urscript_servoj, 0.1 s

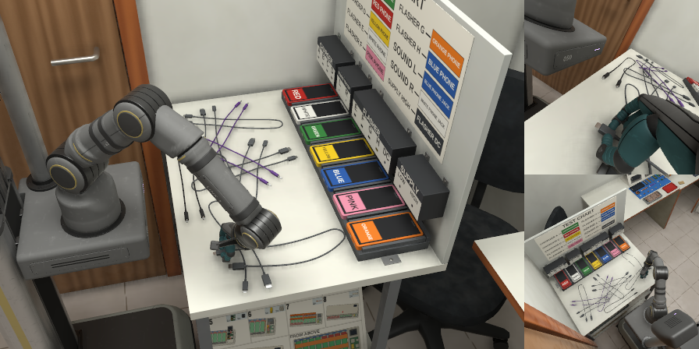R joints 34 41 -4 95 22 82 -132, 339 -158 810, -31 1 -95, 2 100 0, 2, tips 15 28 90, 15 48 92, 5 38 53. Torso joints 486. Base. Camera 253 -997 1760, 16 74 -65, 97 -22 -1
servoj([0.5920, 0.7085, -0.0772, 1.6628, 0.3925, 1.4247, -2.3022])
rq_move(249)
set_thumb([0.015, 0.028, 0.090])
set_index([0.015, 0.048, 0.092])
set_middle([0.005, 0.038, 0.053])
set_torso([0.486])
set_base([0.000, 0.000, 0.0000])

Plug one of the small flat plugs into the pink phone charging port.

servoj([0.5959, 0.6652, -0.0796, 1.6640, 0.4034, 1.4579, -2.2699])
rq_move(253)
set_thumb([0.016, 0.035, 0.087])
set_index([0.017, 0.041, 0.089])
set_middle([0.005, 0.038, 0.052])
